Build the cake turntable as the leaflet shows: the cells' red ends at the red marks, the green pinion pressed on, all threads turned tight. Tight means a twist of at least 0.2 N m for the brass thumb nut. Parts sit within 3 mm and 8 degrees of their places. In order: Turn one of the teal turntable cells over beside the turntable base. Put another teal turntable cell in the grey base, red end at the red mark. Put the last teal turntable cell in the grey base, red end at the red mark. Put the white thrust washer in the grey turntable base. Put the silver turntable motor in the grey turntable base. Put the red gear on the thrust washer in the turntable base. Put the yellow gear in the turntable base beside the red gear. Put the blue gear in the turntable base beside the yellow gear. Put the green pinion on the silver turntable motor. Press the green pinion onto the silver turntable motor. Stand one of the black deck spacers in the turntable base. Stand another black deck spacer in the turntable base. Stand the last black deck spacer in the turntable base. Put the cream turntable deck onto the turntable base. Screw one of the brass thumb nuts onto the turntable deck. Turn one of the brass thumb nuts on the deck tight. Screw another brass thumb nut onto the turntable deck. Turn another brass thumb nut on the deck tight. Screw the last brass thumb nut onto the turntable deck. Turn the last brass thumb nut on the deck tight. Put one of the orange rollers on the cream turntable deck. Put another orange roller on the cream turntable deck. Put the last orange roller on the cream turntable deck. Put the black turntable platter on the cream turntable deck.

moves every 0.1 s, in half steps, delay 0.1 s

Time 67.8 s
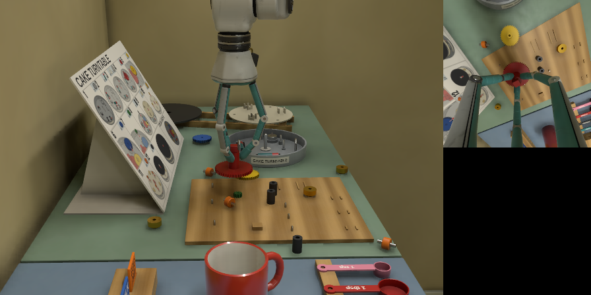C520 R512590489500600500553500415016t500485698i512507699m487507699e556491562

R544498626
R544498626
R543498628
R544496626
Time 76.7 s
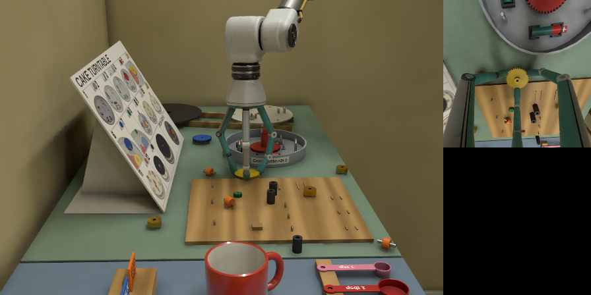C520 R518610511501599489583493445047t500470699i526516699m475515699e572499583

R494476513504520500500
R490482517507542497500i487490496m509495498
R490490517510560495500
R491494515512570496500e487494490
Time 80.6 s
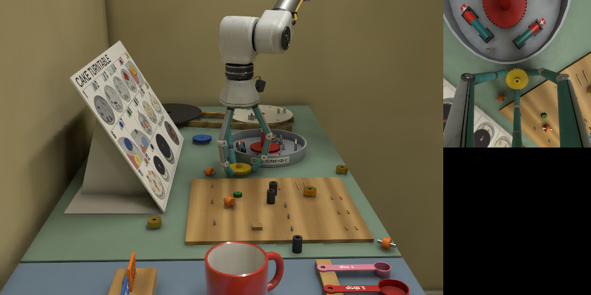C520 R514610519500600500539500408051t500468699i527516699m472516699e571499582

Rt500509499i490495498m510495498
Rt500512497i485492496m515492496
Rt500512497i485491496m515491496
Rt500510498
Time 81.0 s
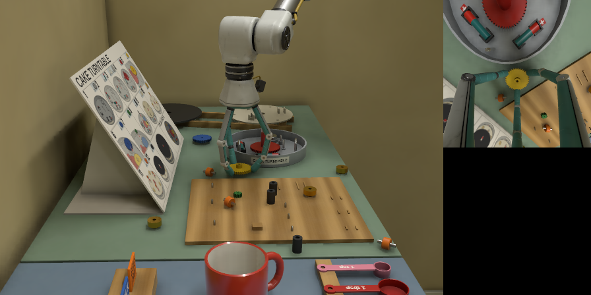C520 R514610519500600500539500408047t500471699i526515699m473515699e571499581

Ri485491496m515491496
R503488499
R503472499
R506442499
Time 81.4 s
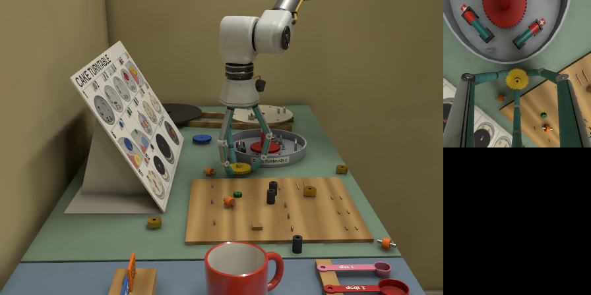C520 R514610519500600500539500408047t500471699i526515699m473515699e571499581

R513410501
R535398508
R572410521500498500500
R602440540501492498500
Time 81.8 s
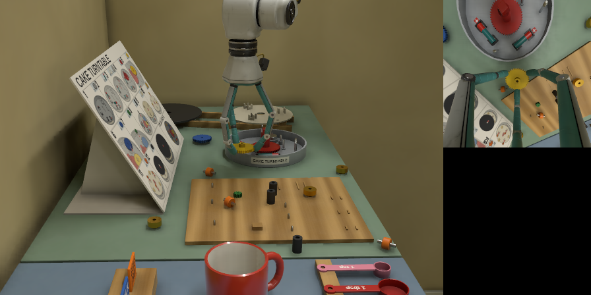C520 R517596520499600500539500408047t500471699i526515699m473515699e575497585

R620468557501486498500
R611486580501480498500
R588494601501478498500e639546564
R561508615500482500500
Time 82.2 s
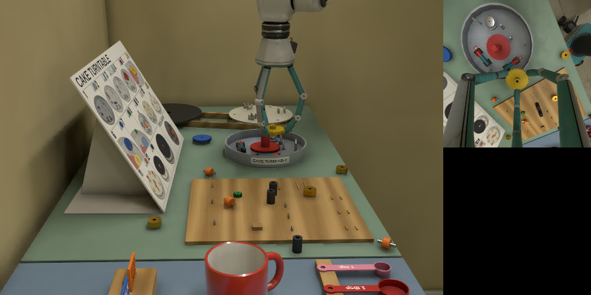C520 R535591531499600500546500411047t500471699i526515699m473515699e593501597

R542530615500488500500
R527548594501494498500i485492496m515493496
R515558559501496498500
R508548526
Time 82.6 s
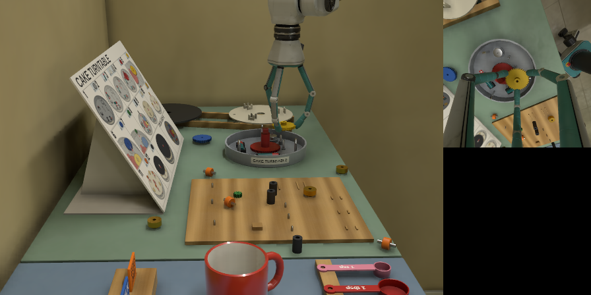C520 R542596549500600499552499415047t500471699i526515699m474515699e613508605

R505530508
hold
hold
hold
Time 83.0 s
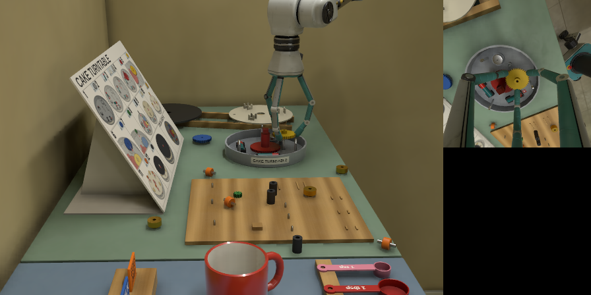C520 R543601551500600499553499415047t500471699i526515699m474515699e615508605

hold
R502502497
R500508496
R499512497
R501510498
R503506499
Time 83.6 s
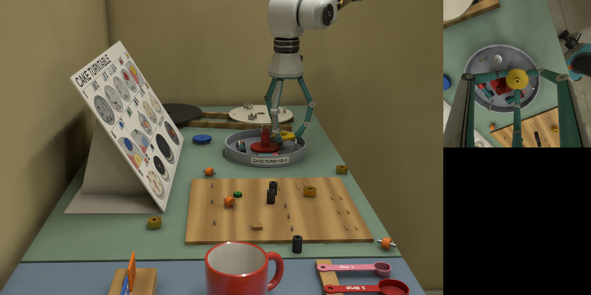C520 R543603551500600500553500415047t500471699i526515699m474515699e614507605

hold
hold
hold
R501508498
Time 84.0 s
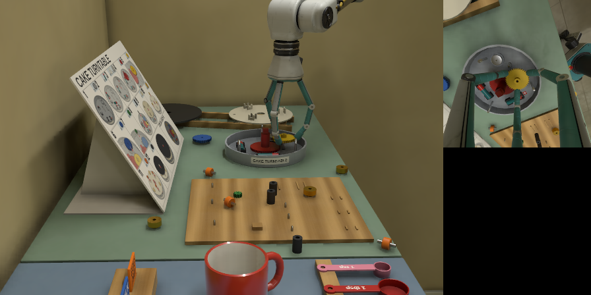C520 R543604551500600500553499415047t500471699i526515699m474516699e614507605

R502518497
R504518498
Ri484493496m515492496
R503500499
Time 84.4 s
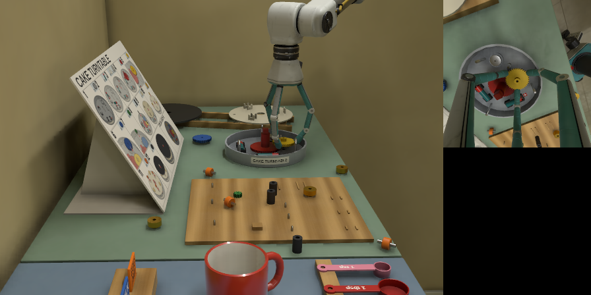C520 R543607551500600500553499415047t500471699i526515699m474515699e613507605

hold
hold
R501500498t500505499i492496498m508496498
R501502498t500499500i500499500m501500500
Ri501500500m499500500
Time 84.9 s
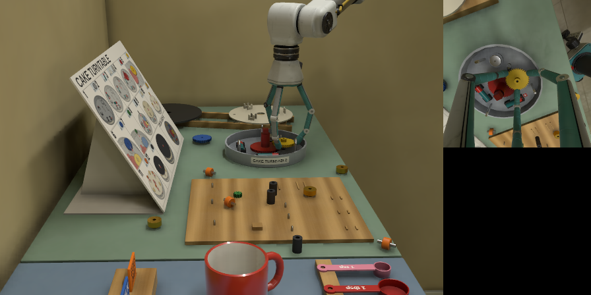C520 R543607551500600500553499415047t500471699i526516699m473515699e613507605

R503498499t500498500i501501500m499501500
R503488499t500498500i501501500m498501500e502492501
R503478499t500497500i502502500m498501500e503488502
R504470498t500496500i503502500m497502500e508492502
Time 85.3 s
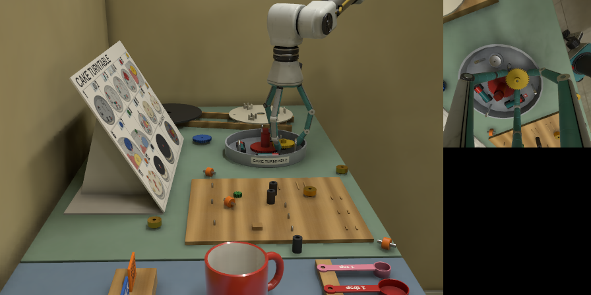C520 R543607551500600500553499415052t500468699i528517699m472516699e613507605

R504468498t500496500i503502500
R504476498i502501500m498501500
hold
hold
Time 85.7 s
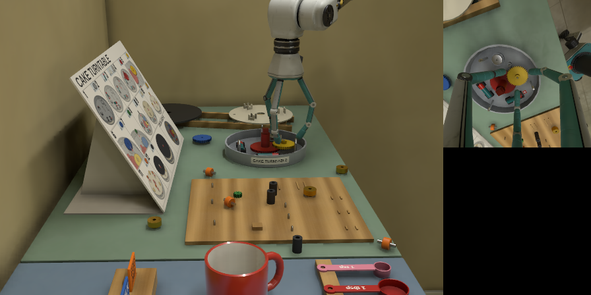C520 R543602551500600499553500415059t500464699i531519699m469518699e614506605

hold
R500480500t500497500i503501500m497502500
R494462501t500493500i506503500m494503500
R472442511
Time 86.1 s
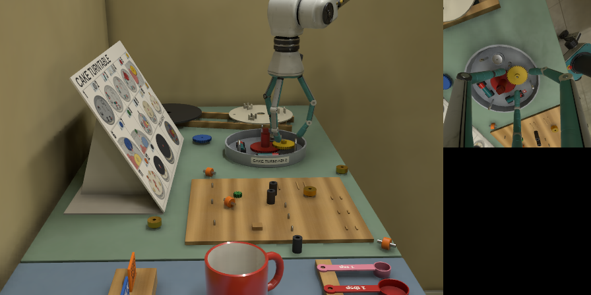C520 R543601551500600499553499415063t500462699i533519699m467519699e614506605

R448434520500502500500
R417444531500510500500
R399462539500518500500
R387482543502524501500
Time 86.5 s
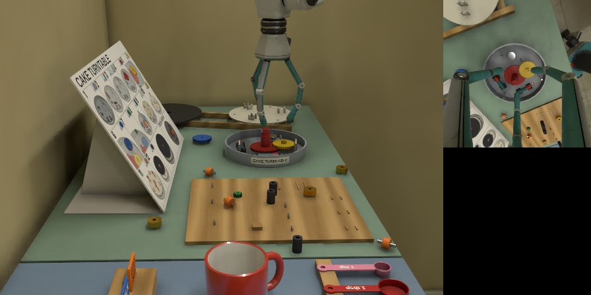C520 R533591555500600499550499414073t500457699i537521699m463521699e611505604

R384492544502528501500
R384496544502530501500
R386498545502532501500
R387504546502528501500
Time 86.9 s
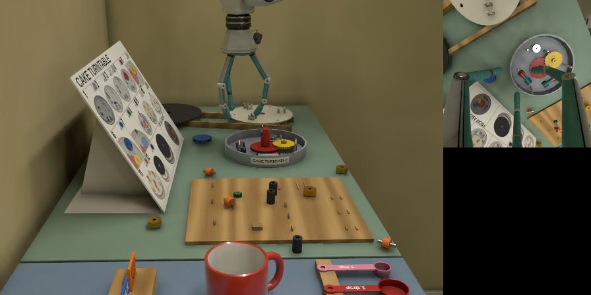C520 R513590563501600499536499407073t500457699i537521699m463521699e598502600

R391514543502522501500
R411540534e420490451
R435566526e432498454
R464572516e451502465
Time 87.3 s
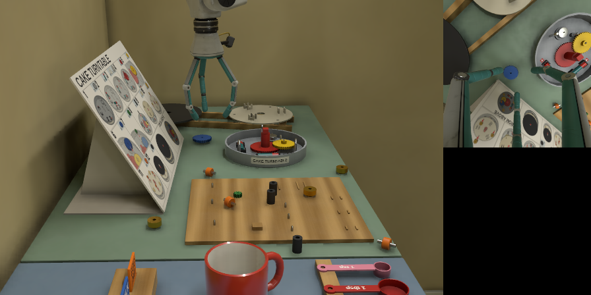C520 R495595570501600499524499403073t500457699i537521699m463521699e584500592

R486562508
R496536502
hold
hold
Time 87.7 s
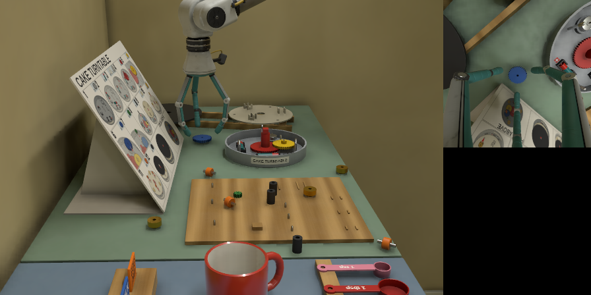C520 R491605571501600500524500403073t500457699i537521699m463521699e578500587

hold
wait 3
R506496499
hold
hold
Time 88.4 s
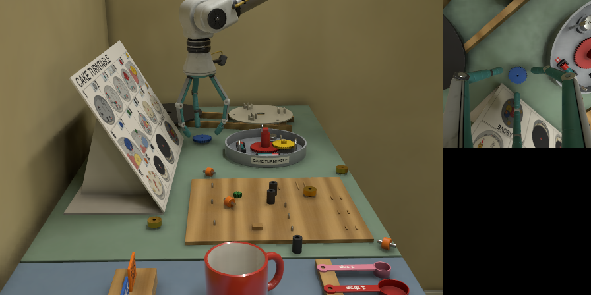C520 R492605571500600500524500403073t500457699i537521699m463521699e578500587

hold
R506508499t500502500i498499500m502499500
R506518499t500508500i493496500m507496500
R506526499t500512500i490494500m510494500
R504526498t500511500i490494500m510494500
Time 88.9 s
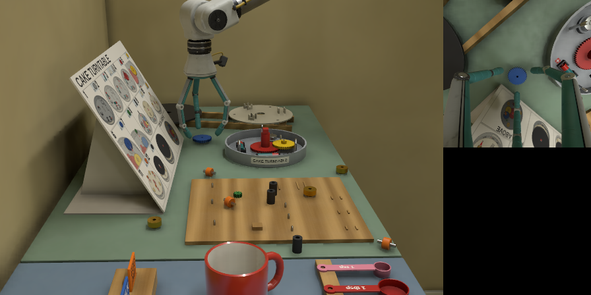C520 R492607571500600500524500403068t500460699i535520699m465520699e578501587

R504518498t500505500i496497500m504498500
Rt500504500i494497499m506497499
Rt500501500i498499500m501499500
Rt500504500i496498500m504498500
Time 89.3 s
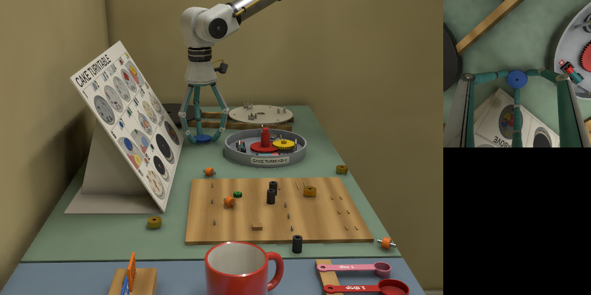C520 R492611571500600500524500403046t500470699i526515699m474515699e577502587

Rt500502500
Rt500506499i492495498m508496498
Rt500510497i487492496m513492496
R503496499i486492496m513492496
Ri487493496
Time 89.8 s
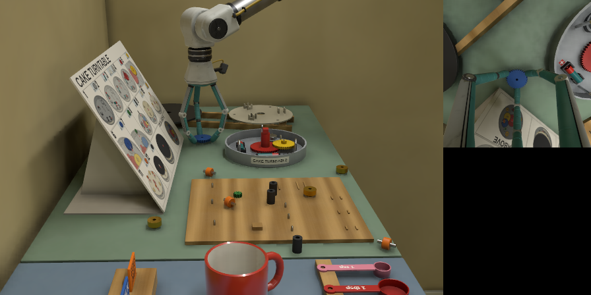C520 R492611571500600500524500403041t500473699i523513699m476514699e577502587

hold
R504486498
R504470498
R512444496
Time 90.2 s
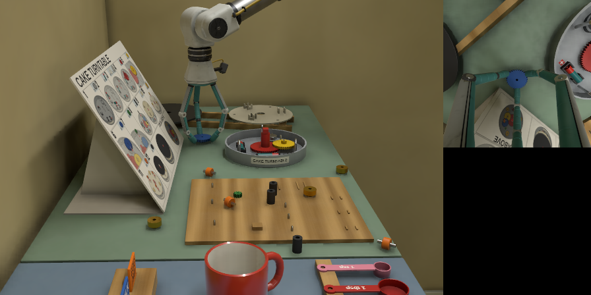C520 R492610571500600500524500403041t500473698i523514699m476514699e577502587

R528418493
R557412488500504500500
R593424480500512500500
R622452474500522500500
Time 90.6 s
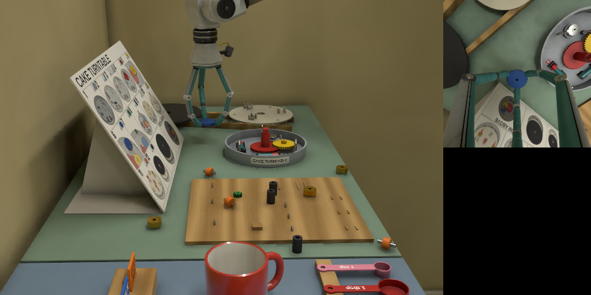C520 R497598570500600500523500403041t500473698i523514699m476514699e583500591

R637476469500532500500
R640490467500538500500
R640496467499542497500
R638502467499538497500e602522532
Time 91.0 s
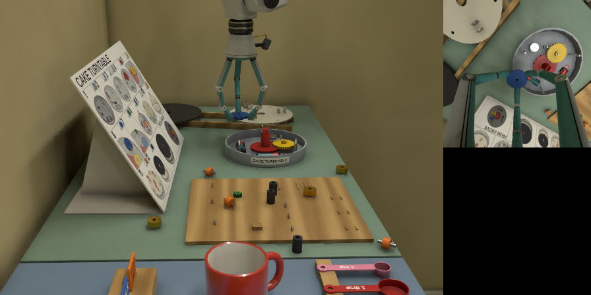C520 R519594565499600501505501400041t500473698i523514699m476514699e601503601

R632514469499530497500e596524527
R607530475498518499500
R569544484
R533542492
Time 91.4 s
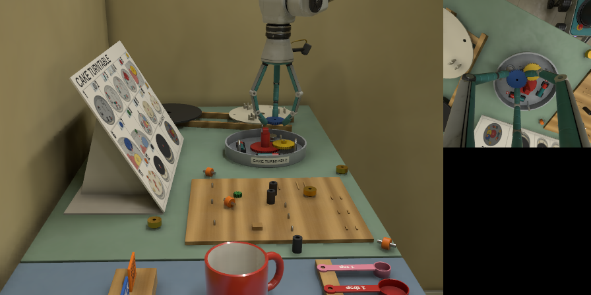C520 R540597561499600500488500401041t500473698i523514699m476514699e617506606

R512528496
hold
R504500498
hold
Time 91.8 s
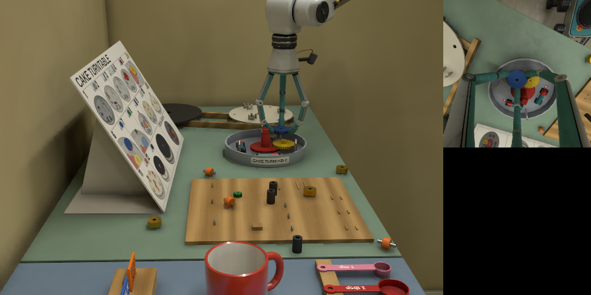C520 R542601560500600500488500401041t500473698i523514699m476514699e619506606

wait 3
R501498498
hold
hold
R501498498
hold
